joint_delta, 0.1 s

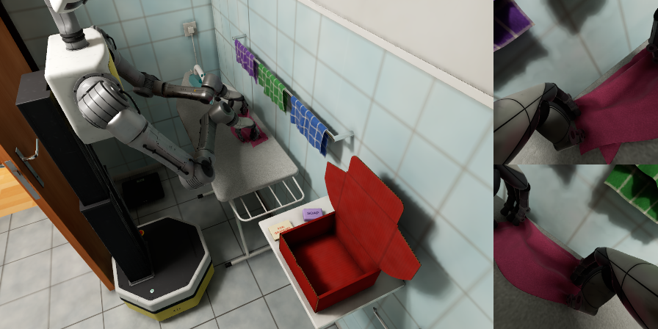R joints 29 12 -60 91 -6 -78 70, 592 17 35, 5 1 -100, 100 -1 5, 27, tips 16 31 133, 25 75 136, 7 74 135, -11 75 132. L joints 18 32 -39 99 9 -62 45, 631 225 35, 5 0 -100, -100 7 -5, 27, tips 16 -32 133, 25 -75 136, 7 -75 136, -11 -75 132. Torso joints 897. Base. Camera 184 -1079 999, 24 67 -70, 92 -39 -6

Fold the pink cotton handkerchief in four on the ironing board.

R500500499495501503500502t499498501i500497499m500500500r500496500 L499499499495499503500504t499503501i500502500m500501499r500503500 T499 B500500500
